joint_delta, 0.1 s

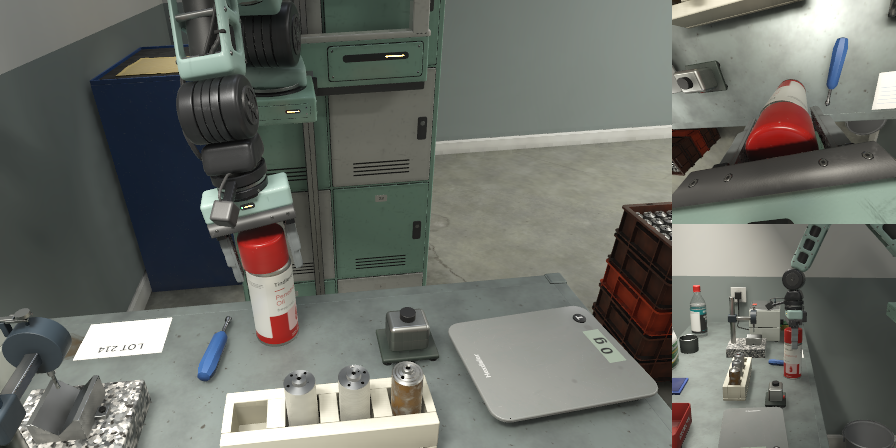R joints 12 38 9 119 6 25 -16, 654 -128 975, 0 14 -99, 9 -99 -14, 72. Torso joints 792. Camera 1204 -66 1355, -86 5 -51, 9 100 -4

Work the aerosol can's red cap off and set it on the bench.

R499499499500499501501512
